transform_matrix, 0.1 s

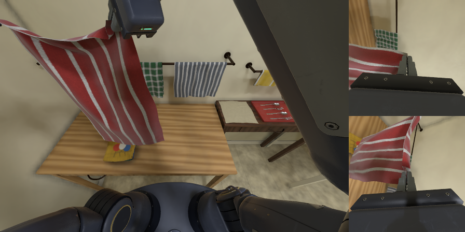R 327 111 1549, 64 56 -53, 48 25 84, 2. L 370 401 1547, 91 -4 -41, 41 -1 91, 2. Base. Head 0 49. Camera 48 2 1597, 66 0 -75, 0 -100 0
right matrix: -0.602 0.480 0.639 0.327 0.791 0.250 0.558 0.111 0.108 0.841 -0.530 1.549; gripper: 0.002
left matrix: 0.041 0.407 0.913 0.370 0.999 -0.012 -0.040 0.401 -0.005 0.913 -0.407 1.547; gripper: 0.002
base: 0.000 0.000 0.000
head: 0.000 0.851

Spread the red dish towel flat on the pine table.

right matrix: -0.563 0.513 0.648 0.329 0.818 0.229 0.528 0.089 0.122 0.827 -0.548 1.546; gripper: 0.000
left matrix: 0.103 0.398 0.912 0.391 0.995 -0.036 -0.096 0.376 -0.006 0.917 -0.399 1.544; gripper: 0.000
head: -0.002 0.851
